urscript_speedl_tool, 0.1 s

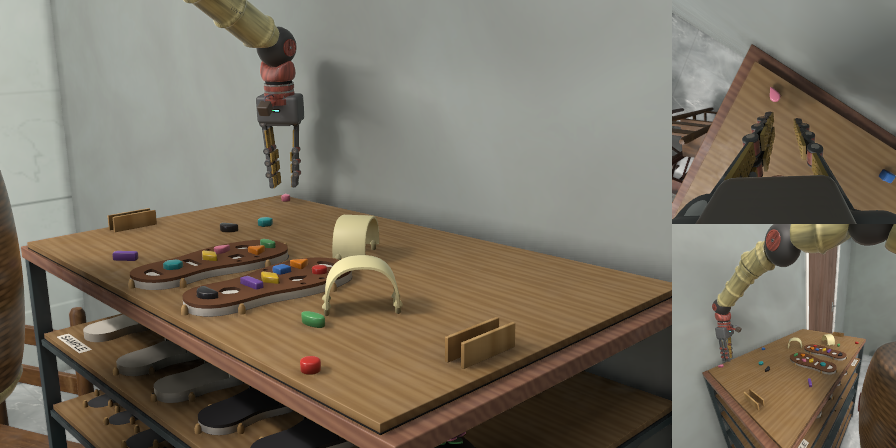R -120 294 1659, 1 100 9, 96 2 -27, 32. Base. Camera 369, -1 24 97, 100 3 0

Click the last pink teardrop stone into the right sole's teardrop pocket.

speedl(in_tool([0.101, -0.029, 0.035, 0.03, -0.04, -0.73]), a=5)
rq_move(194)
set_base([0.000, 0.000, 0.00])
